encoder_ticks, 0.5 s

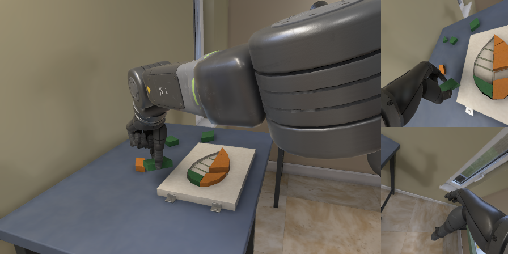R joints 121 110 -109 134 -112 74 -143, 313 -429 1069, 0 0 -100, 98 -17 0, 96, tips 15 -12 123, 21 106 124, 4 106 125, -13 107 122, -28 104 102. L joints 45 73 -58 106 83 -44 -13, 442 316 932, 3 -1 -100, -77 64 -3, 13, tips 16 -26 124, 16 -63 125, 7 -45 63, -10 -43 56, -22 -42 51. Torso joints 361. Camera 84 748 1201, 49 -81 -33, -86 -51 -3
3427,3295,806,3576,775,2890,418,96,15,-12,123,21,106,124,4,106,125,-13,107,122,-28,104,102,2562,2876,1390,3251,2991,1544,1900,13,16,-26,124,16,-63,125,7,-45,63,-10,-43,56,-22,-42,51,361

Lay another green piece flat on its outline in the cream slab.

3427,3295,807,3576,775,2890,418,96,15,-12,123,21,106,124,4,106,125,-13,107,122,-28,104,102,2578,2828,1391,3241,3145,1447,1607,0,17,-38,121,17,-52,122,7,-45,63,-11,-44,55,-22,-42,51,361
